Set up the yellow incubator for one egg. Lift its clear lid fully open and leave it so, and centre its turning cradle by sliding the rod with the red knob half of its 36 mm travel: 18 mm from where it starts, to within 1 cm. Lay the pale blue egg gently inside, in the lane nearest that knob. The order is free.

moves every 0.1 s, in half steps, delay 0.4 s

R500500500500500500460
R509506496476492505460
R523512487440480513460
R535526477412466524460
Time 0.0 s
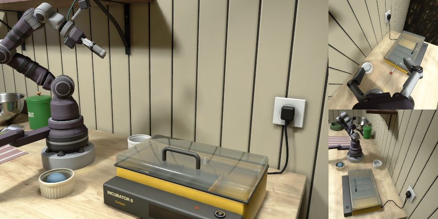C515 R460514454579560511522488403092e385511461

R543538469403456533460
R545554463407446542461
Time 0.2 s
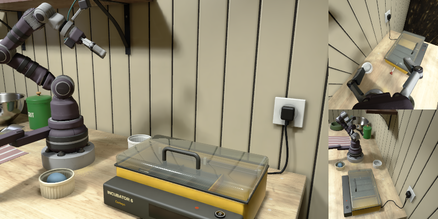C515 R460514454579560511522488403091e385511461

R542568458415436549500
R533584453429426556500
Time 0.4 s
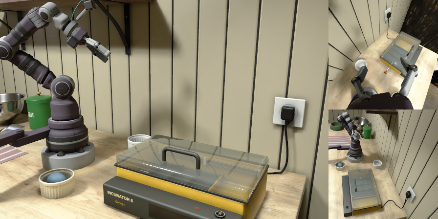C515 R462515453576565503530470409078e386509463

R526602448442418559500
R513618449458410556500
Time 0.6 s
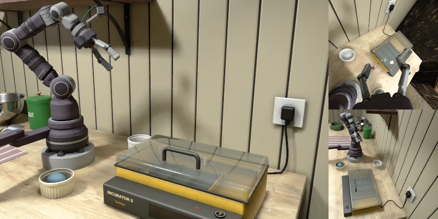C515 R466519450569572493545450427060e390503467

R501632451474404552500
R487636460490404540500
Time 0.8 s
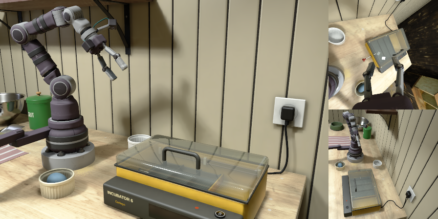C515 R469525446559580486566443451042e397498470

R475634470504406527500e650512475
R465632483517408512500e642536445
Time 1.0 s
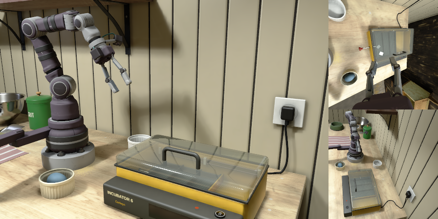C515 R472534442547587485585451480035e405494471

R459634502529408491500
R458630520536410468500
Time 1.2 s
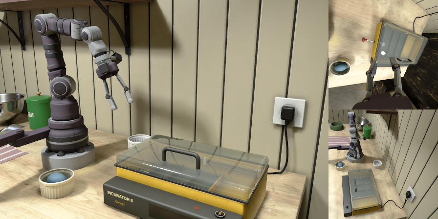C515 R472546438536593491593465509035e415492470

R465610534537422443500
R478580537531442434500e490586376
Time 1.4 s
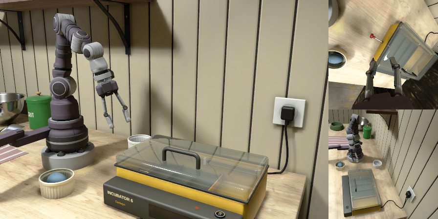C515 R470558435529596502590472534035e428492469

R488544526519468451500
hold
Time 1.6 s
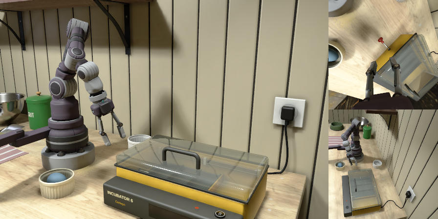C515 R466570435529594519576466555035e439496462

hold
R500500500
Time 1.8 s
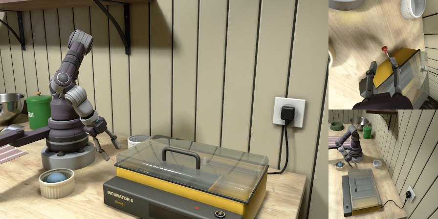C515 R463579438538584537554447565035e444505450

hold
R504506505
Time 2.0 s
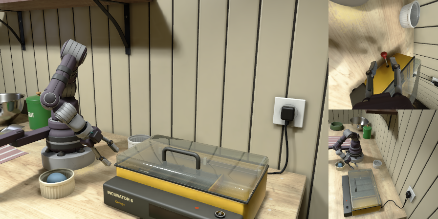C515 R462583441547576546540436566035e442511441

R518526518e506506499
R530544530500502500500
R533550533
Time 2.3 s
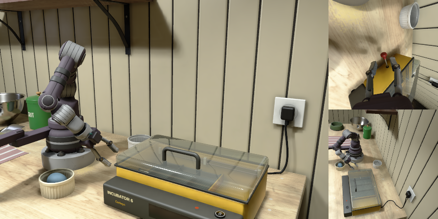C515 R462583441547575546538436566035e441512440

R528542526
R517524516
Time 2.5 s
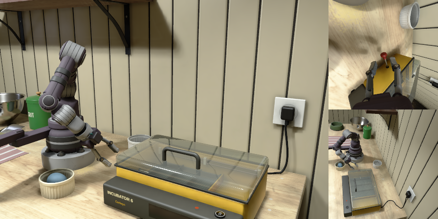C515 R463583441547575546539436566035e441512440

hold
R501502502
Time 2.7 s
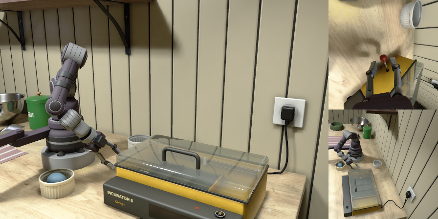C515 R466588444548575546539435566035e442513440

R500500500500500500465
hold
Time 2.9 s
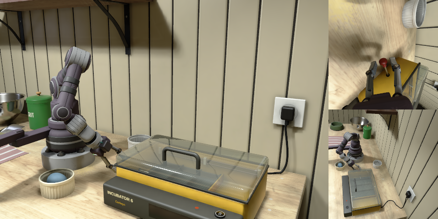C515 R468591446548575546539435566035e445515440

hold
hold
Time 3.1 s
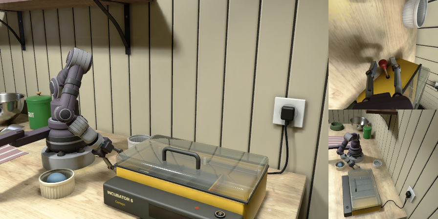C515 R469592447548575546539436566035e446516440

hold
hold
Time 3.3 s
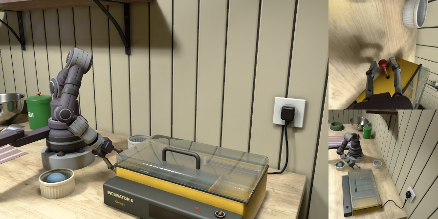C515 R469592447548575546539436566033e446516440

hold
hold
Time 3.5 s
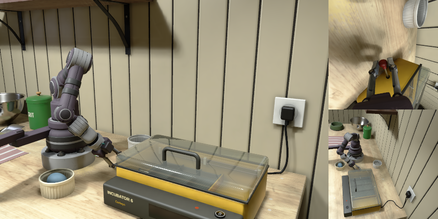C515 R468592447547575545539436566021e446516440

R492498506
R485498511
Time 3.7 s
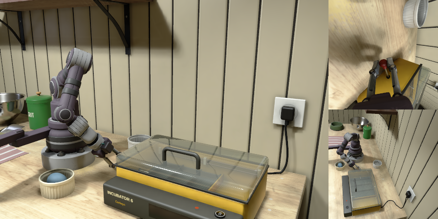C515 R468592447547575545539436566021e446516440

R480498514
R482498513
R487498510
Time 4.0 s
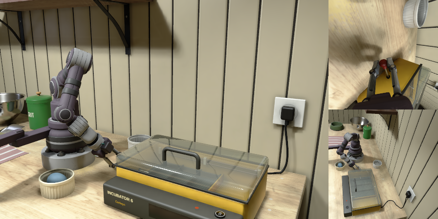C515 R468592447547575545539436566021e446516440

R492498506501500502511
hold
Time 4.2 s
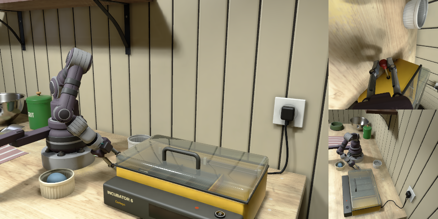C515 R467592447548575545539436566021e445516440

hold
R500500500500500500500
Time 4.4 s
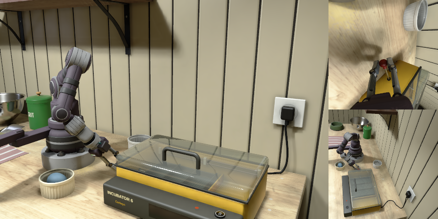C515 R466592448548575545539436566021e445516440

hold
hold
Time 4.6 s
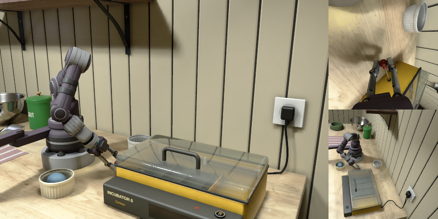C515 R465592449548575545539436566021e445515440

hold
hold
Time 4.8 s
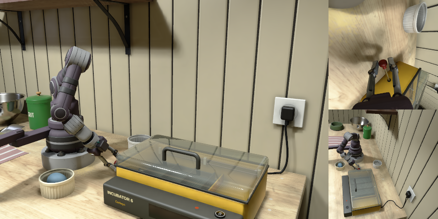C515 R465592449547576545540436566029e445515440

R487472486497502499500
R476440474492502497500
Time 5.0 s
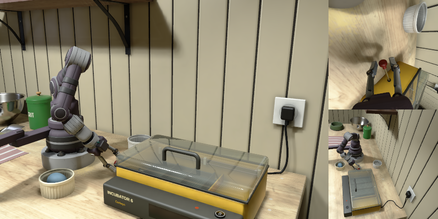C515 R465592449547576545539436566032e445515440

R482408471479506492500
R498394477464510489500
R520388477450514484500
